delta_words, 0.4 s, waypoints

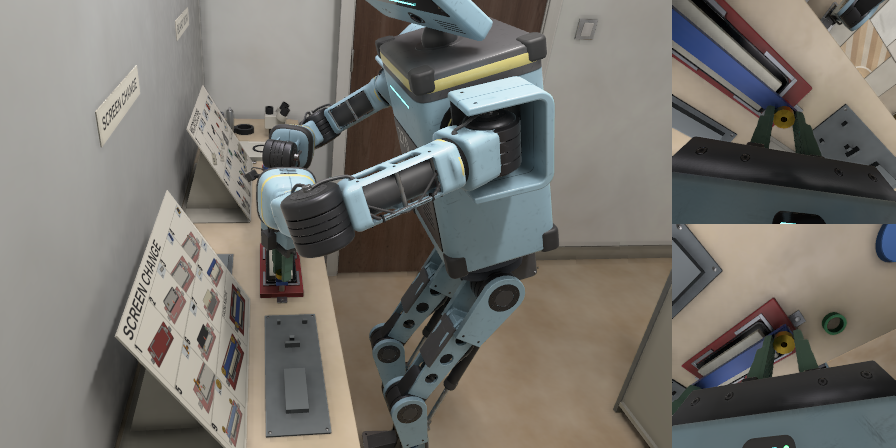R -109 690 1221, -1 100 0, 25 0 97, 27. L -84 687 1027, 0 100 0, 59 0 -81, 27. Base. Camera 1518, 3 48 88, 100 -6 0

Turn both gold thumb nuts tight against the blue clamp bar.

R right 1 away 2 cw 44 open 10 L right 0 cw 44 open 15 B500500500
